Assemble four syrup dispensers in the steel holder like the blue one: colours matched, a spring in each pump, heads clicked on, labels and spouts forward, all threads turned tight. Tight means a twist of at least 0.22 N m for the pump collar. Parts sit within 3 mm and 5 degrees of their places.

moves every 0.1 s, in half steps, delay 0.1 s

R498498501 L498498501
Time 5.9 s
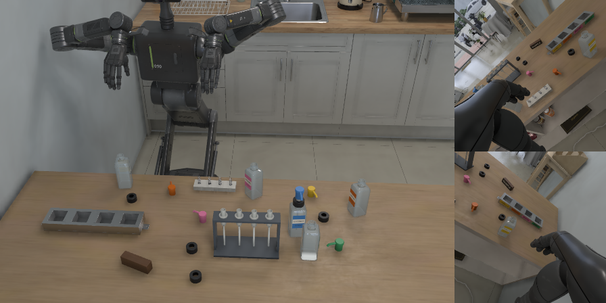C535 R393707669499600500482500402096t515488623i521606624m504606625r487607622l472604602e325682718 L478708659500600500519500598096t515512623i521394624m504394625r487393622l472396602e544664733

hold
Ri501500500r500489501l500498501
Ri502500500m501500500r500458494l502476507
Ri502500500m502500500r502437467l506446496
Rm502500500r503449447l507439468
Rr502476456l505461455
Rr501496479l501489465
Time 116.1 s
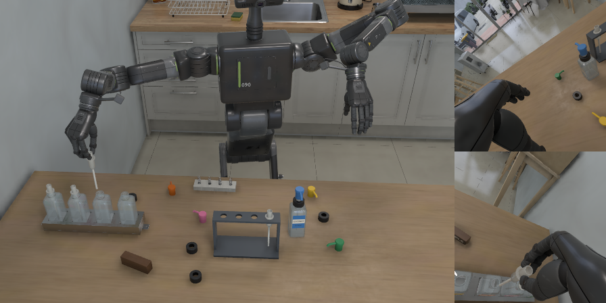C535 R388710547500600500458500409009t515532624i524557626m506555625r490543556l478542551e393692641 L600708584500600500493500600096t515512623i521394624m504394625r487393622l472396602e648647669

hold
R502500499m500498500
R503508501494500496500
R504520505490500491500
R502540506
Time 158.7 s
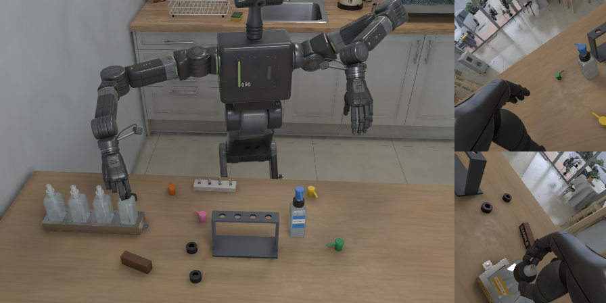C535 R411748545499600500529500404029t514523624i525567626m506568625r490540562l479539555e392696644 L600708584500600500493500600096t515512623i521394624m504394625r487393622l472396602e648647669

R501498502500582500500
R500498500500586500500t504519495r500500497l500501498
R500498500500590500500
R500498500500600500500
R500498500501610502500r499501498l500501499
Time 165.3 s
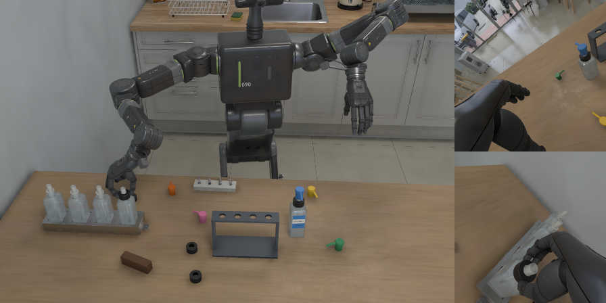C535 R410748545500600499400500505029t515524624i523568626m506567625r490542557l478541551e408700619 L600708583500600500493500600096t515512623i521394624m504394625r487393622l472396602e648647669

R501498504503536501500
R499498504
hold
hold
hold
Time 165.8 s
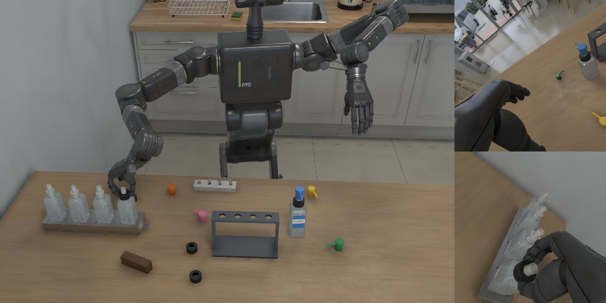C535 R410748545500600500402500520029t515524624i523568626m506567625r490542556l478542551e411700616 L600708584500600500493500600096t515512623i521394624m504394625r487393622l472396602e648647669

hold
Rt502512497i499492498m500495498
R501498502500492500500t500503500i500498500m500499500e493490505
R501498502500454500500t500499500i500501500m500501500
R498498501500414500500t500499500i500502500m500502500
R499500503499394498500t500499500i500502500m500502500
R499498503499392498500t500498500i500502500m500503500
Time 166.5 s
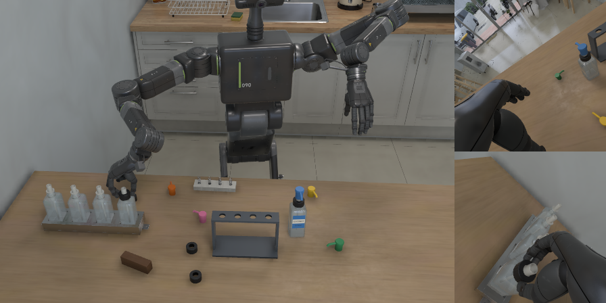C535 R410748545500600500401500488033t515521625i524570626m506568625r490542556l478542551e405699622 L600708583500600500493500600096t515512623i521394624m504394625r487393622l472396602e648647669

R501496502499390498500t500495500i500506500m500506500r500499502l500499501e449486582
R502498499499390498500t500496500r500497503l501497503
R502496499497398499500t500499500i500503499r500498506l500499504
R500498500497404499500l500499503
R502496499497410499500r500500503l501499505
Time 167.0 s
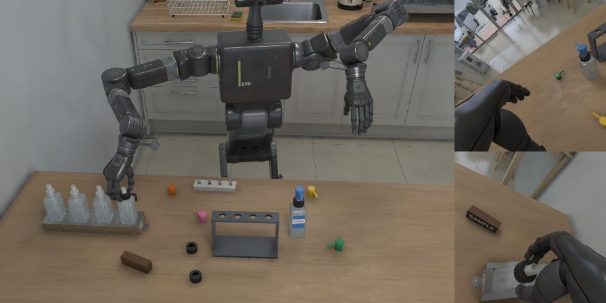C535 R411749545500600501455501410043t515517625i524576626m506575625r490540559l478540553e393696641 L600708584500600500493500600096t515512623i521394624m504394625r487393622l472396602e648646669

R501496497499418498500r500500502
R499496498499422498500i500499500r500500502l501500504
R501496497499420498500r500500502l500500502
R502496499497420499500r500500502
R503498501498420501500m501500500r500500502e515504460
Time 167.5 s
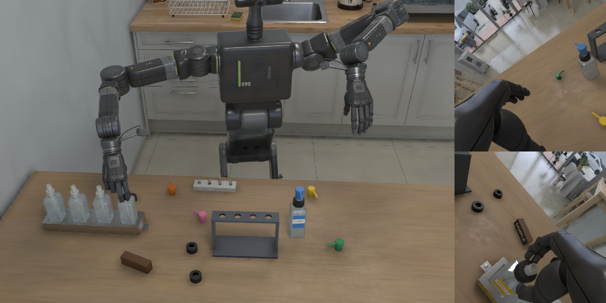C535 R410748545500600501537501407041t515518625i524575625m506575625r490540564l479539559e393697643 L600708584500600500493500600096t515512623i521394624m504394625r487393622l472396602e648646669

R503498501500412500500
R504496499500406500500
R506496500497432499500
R504498501497470499500
R499498503500494500500
